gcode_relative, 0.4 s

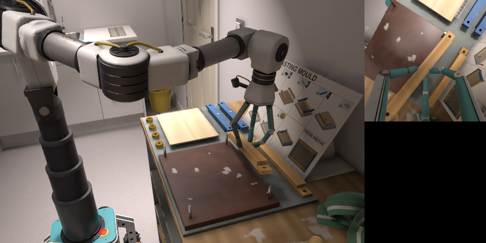R 610 -403 970, -8 10 -99, 100 4 -8, 28, tips 0 -30 200, 16 11 199, -10 7 199. Base. Camera 236 -1099 1459, 21 86 -47, 96 -27 -6

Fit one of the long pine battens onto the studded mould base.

G91 G1 X17.8 Y-0.2 Z-3.1 A-0.1 B-1.7 C0.9 S13.3
